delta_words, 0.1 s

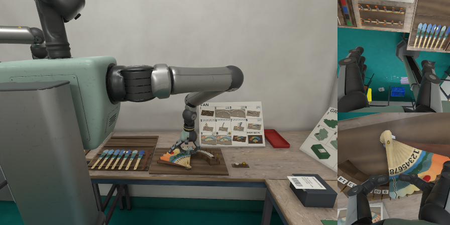R 82 576 922, -5 100 1, -98 -5 17, 19, tips 0 -19 129, 23 102 129, 0 18 131, -23 101 131. L -658 215 995, 0 100 -1, 100 0 -10, 126, tips 0 76 145, 23 -74 147, 0 -74 147, -23 -74 147. Base. Camera 632, -2 33 94, 100 5 0

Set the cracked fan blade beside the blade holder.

R right 4 down 20 away 1 tipaway 0 open 1t500500500i500500500m500500500r500503497 L away 1 tipaway 0 B500500500
